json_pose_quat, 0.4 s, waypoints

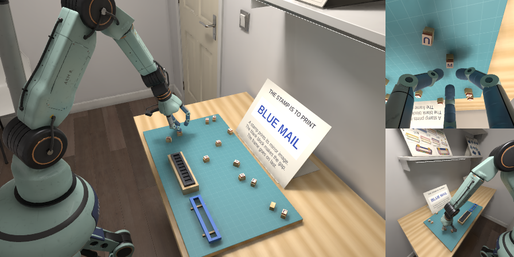R 433 213 70, 34 -6 -94, 62 77 17, 25, tips 0 -21 147, 18 10 147, -17 10 147. Base. Camera 169 -698 755, 26 76 -60, 94 -35 -3
{"arm": {"position": [0.433, 0.213, 0.070], "rotation": [0.171, 0.339, 0.925, 0.030], "gripper": 0.025, "thumb": [0.000, -0.021, 0.147], "index": [0.018, 0.010, 0.147], "middle": [-0.017, 0.010, 0.147]}, "base": [0.000, 0.000, 0.000]}

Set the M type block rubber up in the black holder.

{"arm": {"position": [0.434, 0.213, 0.041], "rotation": [0.175, 0.339, 0.924, 0.032], "gripper": 0.024, "thumb": [0.000, -0.020, 0.147], "index": [0.018, 0.011, 0.146]}}
